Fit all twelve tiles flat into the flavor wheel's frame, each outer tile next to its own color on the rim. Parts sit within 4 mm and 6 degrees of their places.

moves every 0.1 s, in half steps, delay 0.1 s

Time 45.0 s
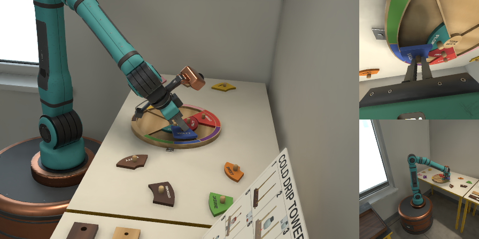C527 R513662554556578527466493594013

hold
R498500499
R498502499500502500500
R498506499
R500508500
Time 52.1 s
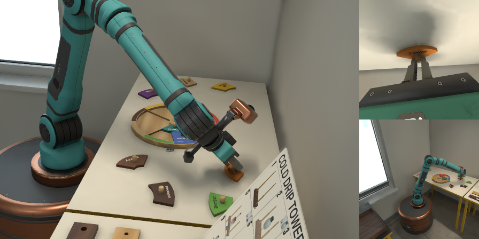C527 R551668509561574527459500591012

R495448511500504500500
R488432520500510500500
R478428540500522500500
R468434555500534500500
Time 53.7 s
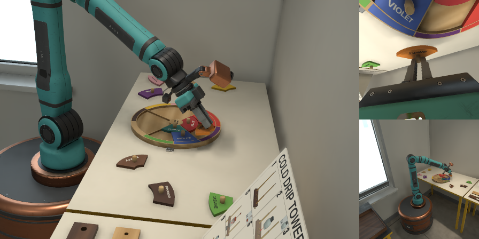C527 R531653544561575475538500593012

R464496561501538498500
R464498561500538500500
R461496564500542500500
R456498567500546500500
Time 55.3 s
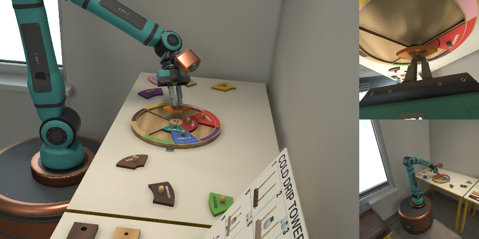C527 R506659586518575436596500526012

R495522505
R498512501
hold
hold
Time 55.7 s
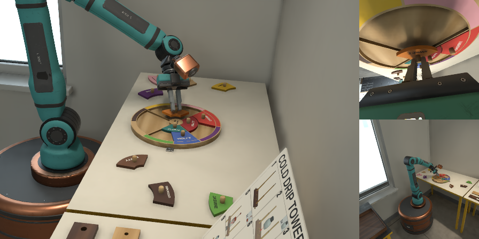C527 R506662586516575436597500525012

R498500499
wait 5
R496498499
hold
hold
R498498499
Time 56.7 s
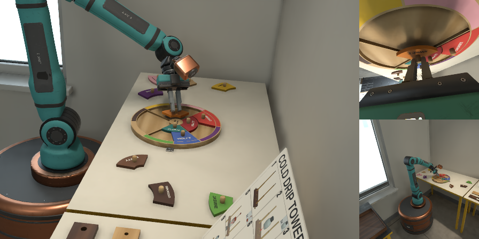C527 R505663586516575436597500525012

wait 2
R500500500
R500502500
R500508500
R501512498
R499512496
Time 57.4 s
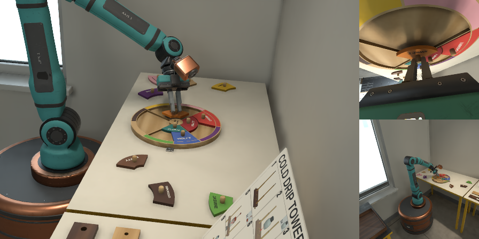C527 R506663586516575436597500525012

R500512494
R499508496
R499506498
hold
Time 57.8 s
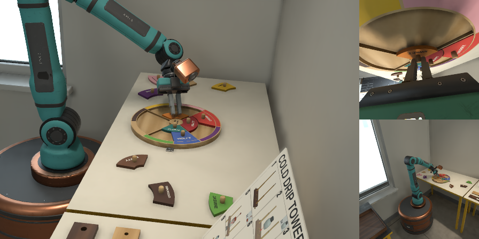C527 R506666585516575436597501525012

hold
hold
hold
R498500499500500500522
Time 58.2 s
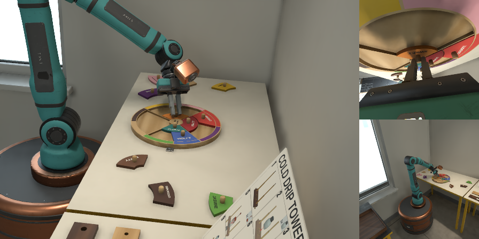C527 R506666585516575436597500525012

hold
hold
hold
R498494501
R499482502
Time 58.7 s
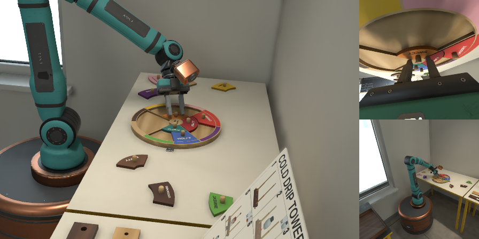C527 R506666585516575436597500525034

R501466498
R504446480
R509436459501502498500
R517438424501504498500
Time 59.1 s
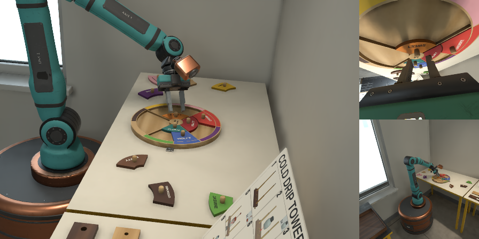C527 R506661584516575436597500525034

R527448396498506499500
R534464372498506499500
R538476359498506499500
R537486353498508499500
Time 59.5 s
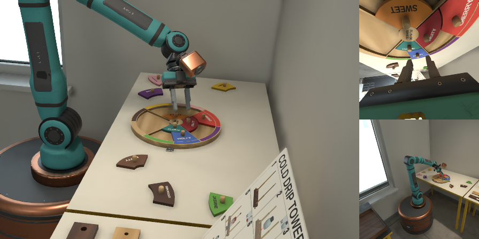C527 R511654568514575436598500522034

R536492350498508499500
R538496351496508499500
R538498351496508499500
R538498351498508499500
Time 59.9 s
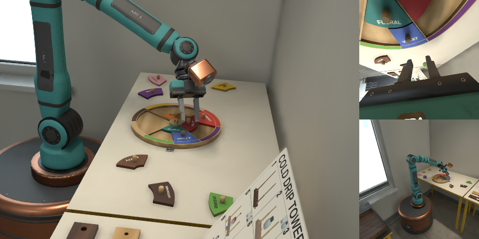C527 R517652545512575435598500518034

R538498351498508499500
R538498351498508499500
R540498351
R540498351498506499500
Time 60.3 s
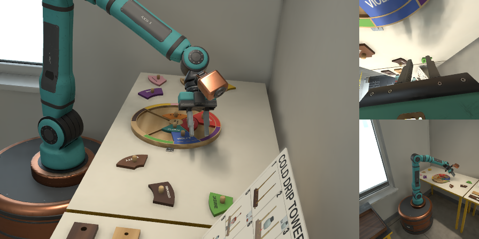C527 R523653521509575434599500514034

R540498351498508499500
R537498353496508499500
R536500356496508499500
R536504367496506499500
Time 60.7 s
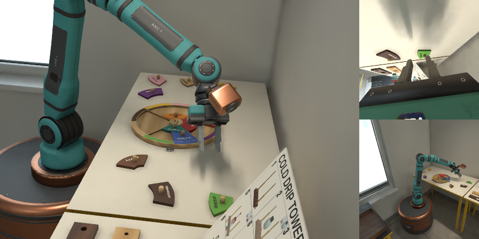C527 R530653495506574433600500509034

R532508380498506499500
R528514402
R520518421498504499500
R515522446
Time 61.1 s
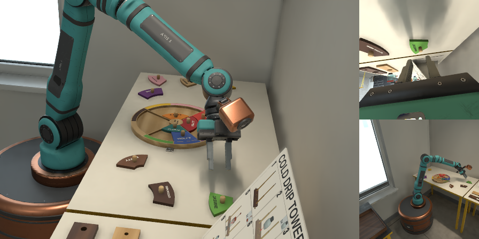C527 R535655478504574433600500506034

R508522465
R505516481
R502508492
R501504498
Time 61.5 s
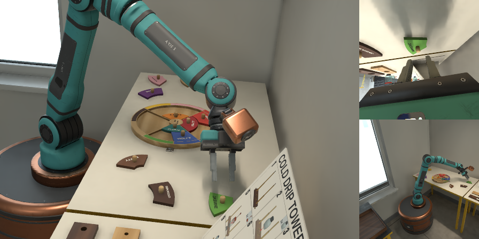C527 R536658473504574433600500506034

hold
hold
hold
hold
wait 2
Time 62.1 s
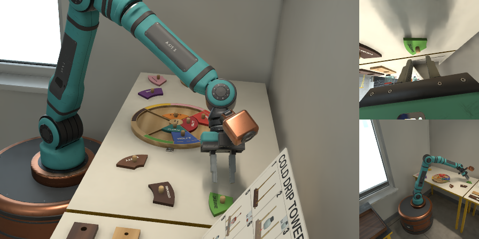C527 R536659473504574433600500506034

R501496504
hold
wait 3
R500508494
R499520487
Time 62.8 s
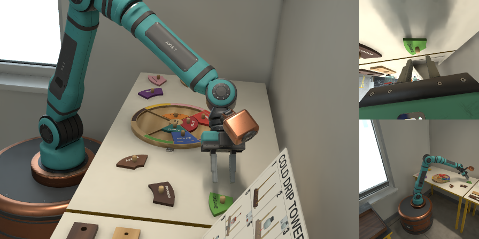C527 R536658473504574433600500506034

R500532479
R499538475500502500500
R498536477
R500530479
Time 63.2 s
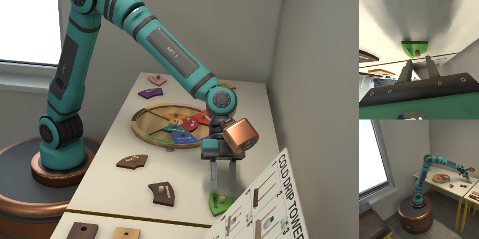C527 R536664470504574433600500505034

R500522485
R499514489
R499506496
hold
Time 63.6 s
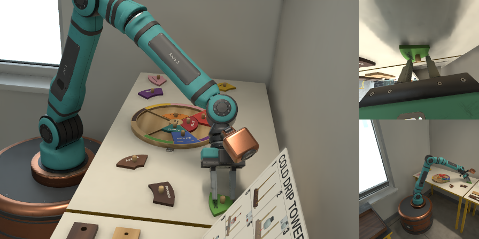C527 R536668467504574433600500505034

hold
R499498502500500500466
hold
hold
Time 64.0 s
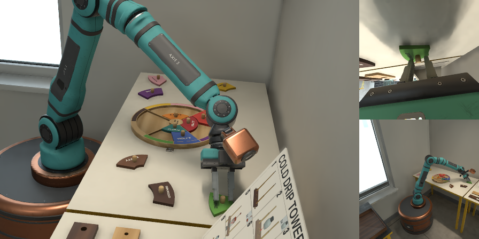C527 R537668467504574433600500505016

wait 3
R499484502
R497468503500498500500
R494446515500494500500
R485432531500490500500
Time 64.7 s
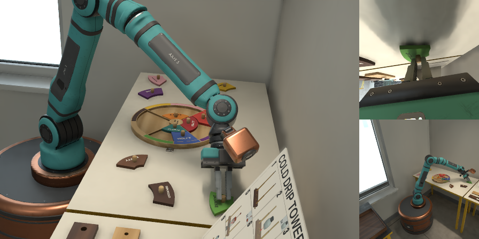C527 R537667467504574433600500505013

R472430561498478499500
R459436588499468498500
R447452614497458495500
R441468629499452496500
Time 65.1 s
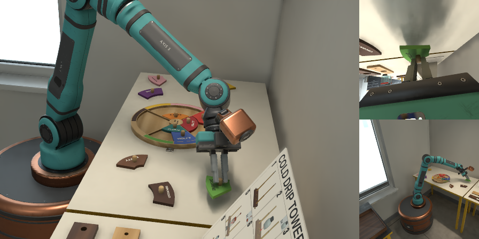C527 R533657474510573433599500515013

R439484636499450496500
R438492638499448496500
R436496640501448496500
R435498642501448496500
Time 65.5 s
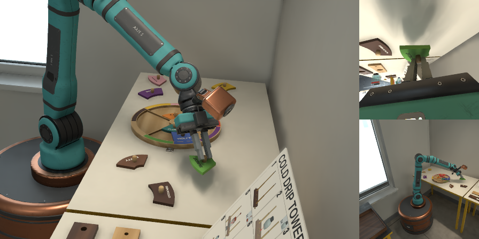C527 R524653495529572437592498540013

R436498640501448496500
R437498636501450496500
R440498631502452494500
R444498625502454494500
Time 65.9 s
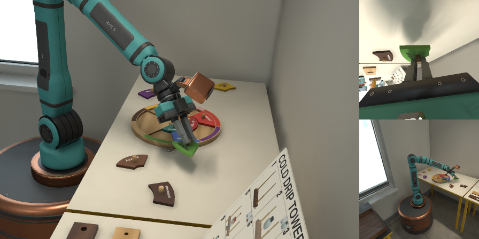C527 R514653517547572448577496564013

R444502624501454496500
R444504624501454496500
R446508618501456496500
R451514609503458497500
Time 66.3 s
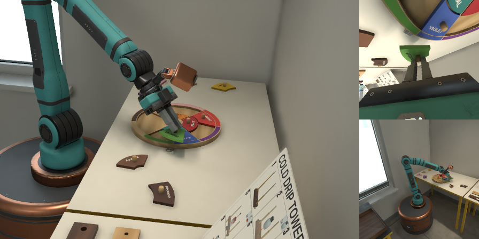C527 R504654539561570463556495583013

R461524587503466497500
R473532565503474497500
R484534541
R492530523
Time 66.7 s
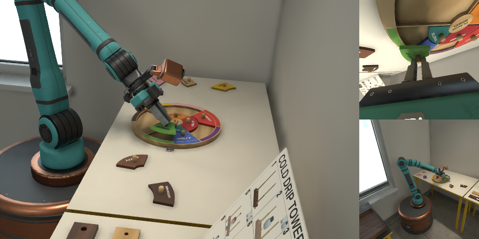C527 R498657551567570474542494591013

R495522509
R497512503
hold
R498500501
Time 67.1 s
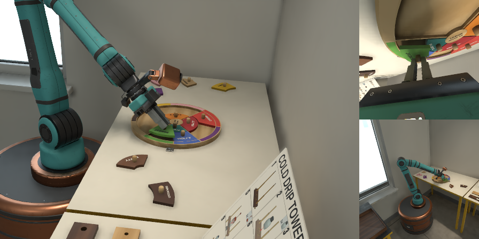C527 R498661554568570477539493592013

hold
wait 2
R498500499500498500500
R496504499
R496508499
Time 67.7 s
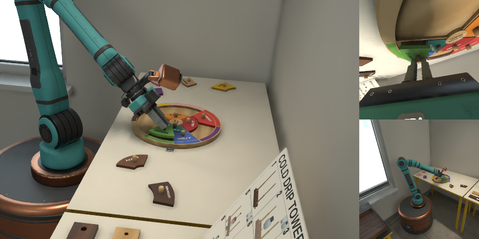C527 R497662554568570477539493592013

R496510501
R494508500
R492506500
R492504500499500502500
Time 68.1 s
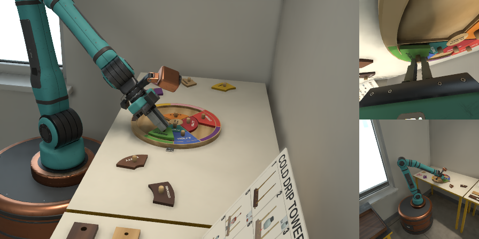C527 R497663553568570477538493592013

R496506501497500503500
R499510502495500509500
R501512502494500515500
R501510502494500513500
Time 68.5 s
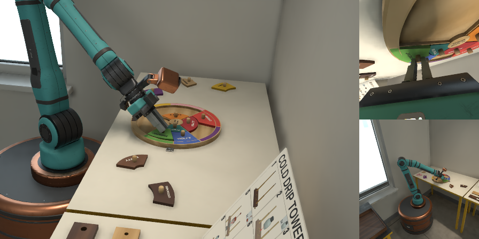C527 R496664553567570477538494592013

R499506502495500509500
hold
hold
hold
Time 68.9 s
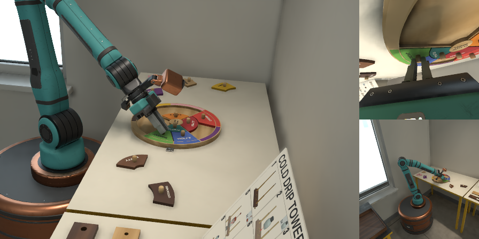C527 R497666553563574475538499592013

hold
hold
R499500502500500500522
hold
R500498500
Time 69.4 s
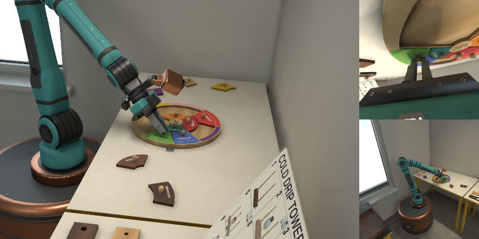C527 R497666554563574474538499592021

hold
R498488499
R498474501
R491456493500504500500
